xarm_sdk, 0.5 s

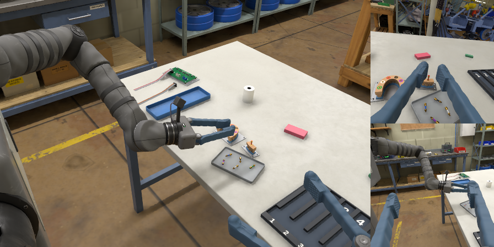R 393 -251 342, 5 100 -7, 99 -4 9, 124. L 636 140 118, 96 -24 -13, -24 -97 0, 16. Camera 120 -442 720, 43 67 -61, 85 -53 0
right.set_servo_cartesian([393.4, -250.5, 341.6, 126.1, -83.3, 141.4])
right.set_gripper_position(850)
left.set_servo_cartesian([636.1, 140.0, 118.1, 178.8, -82.7, -12.6])
left.set_gripper_position(110)

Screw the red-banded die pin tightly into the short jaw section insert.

finish()
